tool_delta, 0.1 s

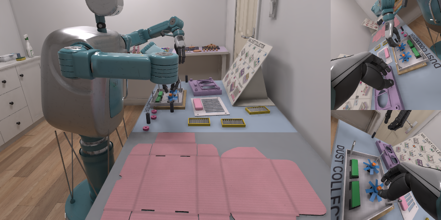R 1 342 1073, 0 100 0, 78 0 62, 23, tips 15 28 124, 24 66 125, 6 66 125. L 69 251 1306, 0 100 0, -23 0 97, 22, tips 15 -28 125, 24 -66 126, 7 -66 125. Base. Camera 418, -2 39 92, 100 6 0

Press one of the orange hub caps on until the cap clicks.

R499501503500500500499t500500500i500500500m500499500 L500500500500500500501t500500500i500500500m500500500 B500500500
